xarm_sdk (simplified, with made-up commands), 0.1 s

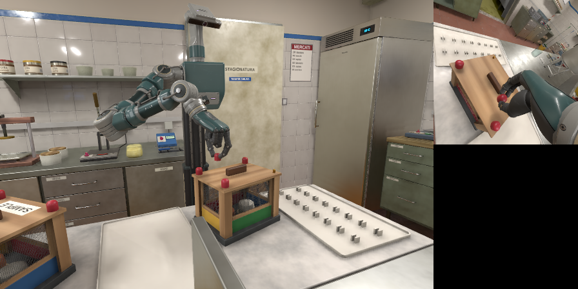R 494 -59 237, 0 0 -100, 71 71 0, 14, tips 15 31 124, 24 59 125, 6 61 125, -10 43 56, -22 42 51. Base. Camera 1166 -285 406, -93 31 -19, 32 95 -2
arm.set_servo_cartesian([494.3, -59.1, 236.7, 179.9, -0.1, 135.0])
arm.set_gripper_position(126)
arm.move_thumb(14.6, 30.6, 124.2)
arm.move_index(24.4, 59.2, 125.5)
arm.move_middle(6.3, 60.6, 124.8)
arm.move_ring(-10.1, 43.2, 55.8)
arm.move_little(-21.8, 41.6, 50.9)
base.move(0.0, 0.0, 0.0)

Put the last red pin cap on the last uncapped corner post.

arm.set_servo_cartesian([511.7, -7.8, 239.5, 179.7, -0.1, 135.0])
arm.set_gripper_position(1)
arm.move_thumb(16.2, 44.2, 120.3)
arm.move_index(22.6, 52.1, 123.3)
arm.move_middle(5.8, 55.3, 122.6)
arm.move_ring(-10.0, 42.8, 55.7)
arm.move_little(-21.5, 41.6, 50.9)
